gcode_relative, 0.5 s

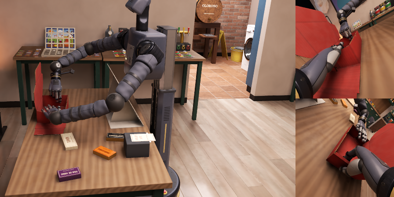R 517 -191 42, 1 -1 -100, 13 99 -1, 9, tips 16 30 126, 23 54 124, 6 54 123, -10 43 52, -22 41 51. L 556 42 8, -7 -54 -84, -18 83 -52, 26, tips 50 -105 74, 26 -139 103, 5 -154 102, -17 -145 98, -39 -123 85. Base. Camera 679 1772 790, -34 -87 -35, -94 35 5

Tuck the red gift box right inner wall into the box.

T1 G91 G1 X-0.9 Y-6.8 Z-0.9 A-0.5 B0.0 C0.0 S21.1
T1 M100 (thumb) -0.7 -1.9 -0.9
T1 M100 (index) 0.2 10.0 1.5
T1 M100 (middle) 1.0 10.6 2.3
T1 M100 (ring) 0.2 -2.0 7.1
T1 M100 (little) 0.1 -2.3 5.6
T2 G91 G1 X0.0 Y0.0 Z0.0 A0.0 B0.0 C0.0 S28.3
T2 M100 (little) -0.8 -0.9 -1.0
